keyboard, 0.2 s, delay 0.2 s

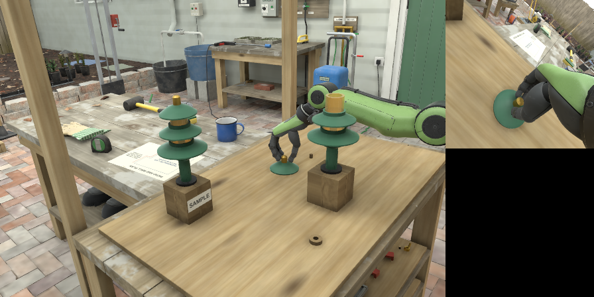R 154 491 1026, 1 100 0, -87 0 49, 22, tips 15 30 124, 21 67 125, 4 67 125, -12 68 122. Base. Camera 546, -3 40 92, 100 7 0

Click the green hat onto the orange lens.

> x6 thumb 0 -1 1 index 0 -3 0 ring 0 -4 0
